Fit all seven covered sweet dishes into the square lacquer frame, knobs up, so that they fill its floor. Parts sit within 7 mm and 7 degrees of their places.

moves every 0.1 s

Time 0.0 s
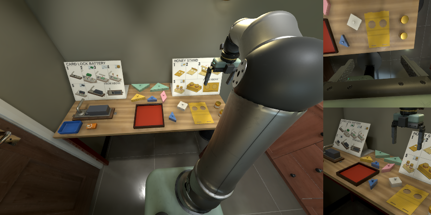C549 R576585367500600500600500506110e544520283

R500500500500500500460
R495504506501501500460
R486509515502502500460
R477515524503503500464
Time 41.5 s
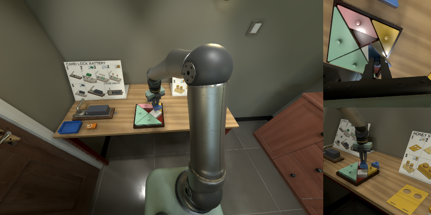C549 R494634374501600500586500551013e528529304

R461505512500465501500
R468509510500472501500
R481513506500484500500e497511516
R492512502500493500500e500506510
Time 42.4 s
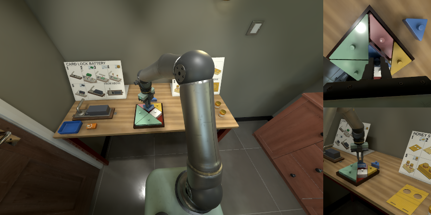C549 R480640378500600500557500582013e525535314

R500506500
R500510500
R501513500
R501515500
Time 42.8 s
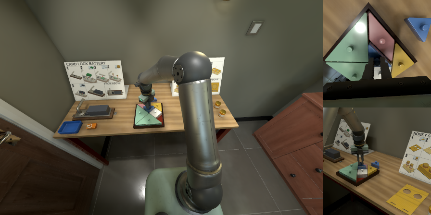C549 R480645378500600500557500582013e524537316

R500515500
R499513500
R500509500
R500505500
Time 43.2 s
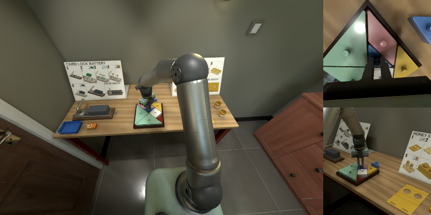C549 R480650378500600500557500582013e523539318

hold
hold
R500500500500500500523
hold
hold
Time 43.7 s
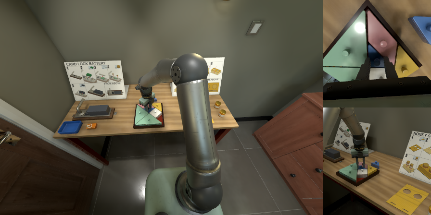C549 R480650378500600500557500582036e523539318

hold
R500494501
R501483503
R502477513500501500500
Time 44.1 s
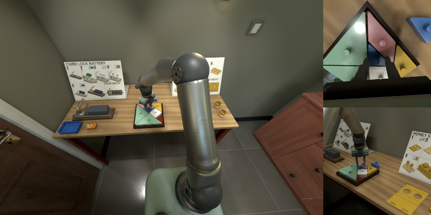C549 R480646378500600500557500582036e524538317

R503477528500502500500
R504484540500503500500
R505493546500503500500
R505500547500504500500
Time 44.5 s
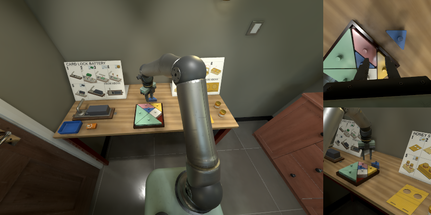C549 R482639395500600500560500580036e524543324

R505505545500504500500
R504508535
R503511522501501500500
R502509511501501500500
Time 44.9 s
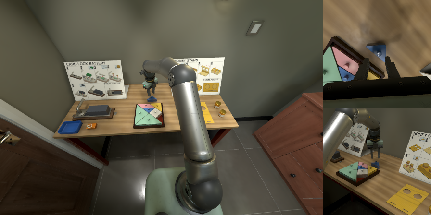C549 R483642410500600499563500577036e522555334

R500504504
R500501501
hold
hold
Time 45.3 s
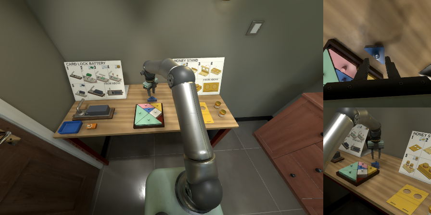C549 R484643411500600500564500577036e522556334

R500509500
R500517500
R500518500
R500515500
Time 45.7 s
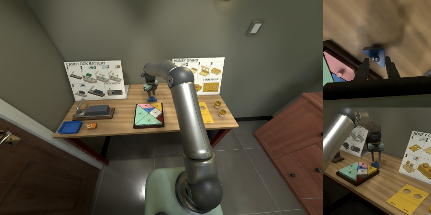C549 R484649411500600500564500577036e521558336

R500511500
R500507500
hold
hold
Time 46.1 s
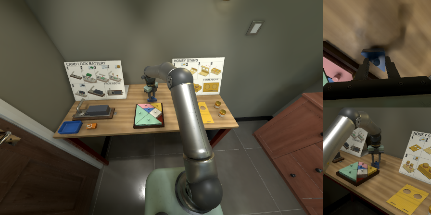C549 R484652411500600500564500577036e521559337

hold
R500500500500500500464
hold
hold
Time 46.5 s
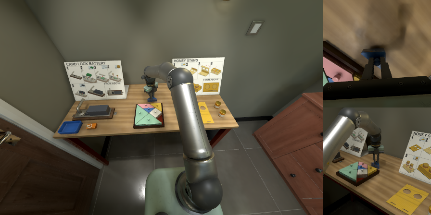C549 R484652411500600500564500577014e521559337

hold
R500494500
R500482500
R501470495500496500500
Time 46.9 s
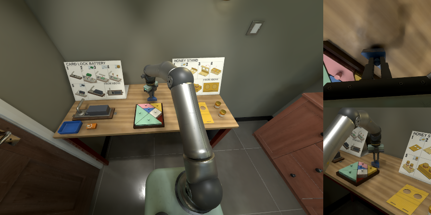C549 R484650411500600500564500577013e521558336

R504463487500489500500
R508466477500480500500
R512477466499471500500
R514489460499465500500
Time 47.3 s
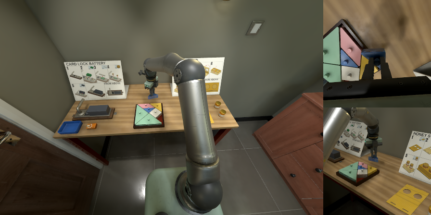C549 R487635401500600500538500593013e528545326

R514496458500463500500
R514499458500463500500
R514500458499463500500
R514500459499464500500
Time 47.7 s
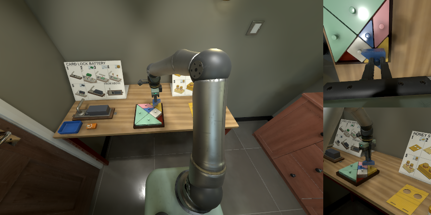C549 R493634383500600500481500598013e536534314

R513500459499464500500
R513502460499464500500
R513505462500465500500
R511509469500473500500
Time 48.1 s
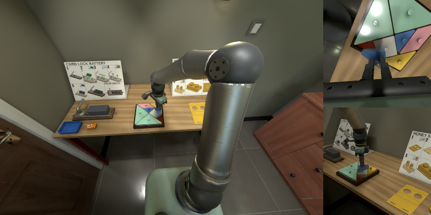C549 R499635365500600500432500574013e542527302

R506513482499485500500
R502512493499493500500
hold
R500500499
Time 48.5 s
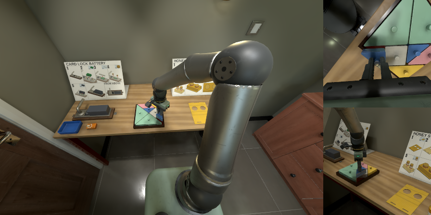C549 R501640360500600500422500563013e543526301

hold
hold
R500504501
R500508501
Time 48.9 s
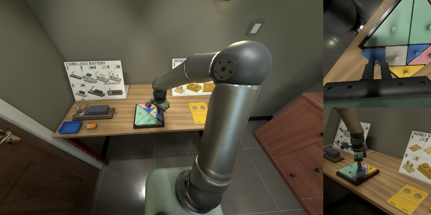C549 R501641360500600500422500563013e543527302

R500512500
R500514500
R500515500
R500514500
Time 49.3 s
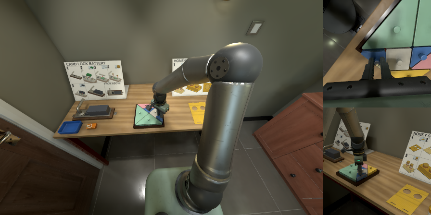C549 R501647360500600500422500563013e543529305

R500511500
R500507500
R500503500
hold
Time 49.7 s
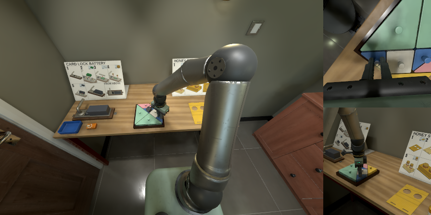C549 R501650360500600500422500563013e543530308

hold
R500500500500499500522
hold
R500500500500500500500
hold
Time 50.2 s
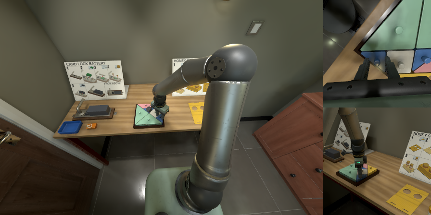C549 R501650360500600500422500562035e543530308

R500498500
R500490500
R501480500
R501468499
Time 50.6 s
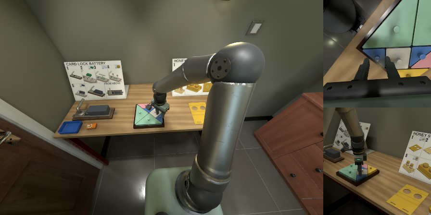C549 R501645360500600500422500563035e543528305

R500460499
R501457497
R502459494
R504466488
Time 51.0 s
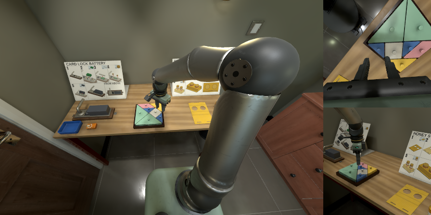C549 R502625358500600500422500562035e543522292

R507474483
R507486482
R505496485
R503501492
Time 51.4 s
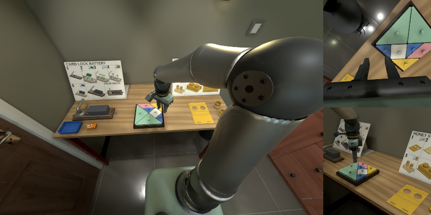C549 R505620351500600500422500562035e540519279

hold
hold
hold
hold
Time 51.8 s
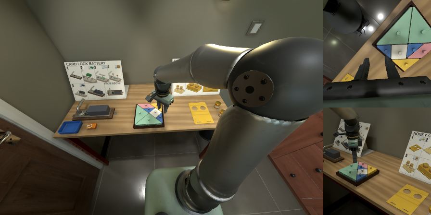C549 R505620351500600500422500562035e540519279

hold
hold
hold
hold
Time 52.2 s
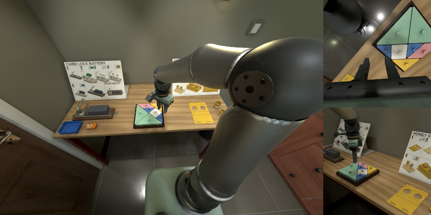C549 R505620351500600500422500562035e540519279

done
